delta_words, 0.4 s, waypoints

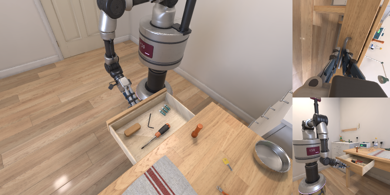R -26 666 551, 56 49 -67, 32 -87 -38, 15. Camera 710, 5 74 66, 100 -7 0

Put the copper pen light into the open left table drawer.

R right 3 down 1 near 1 tipaway 0 open 20
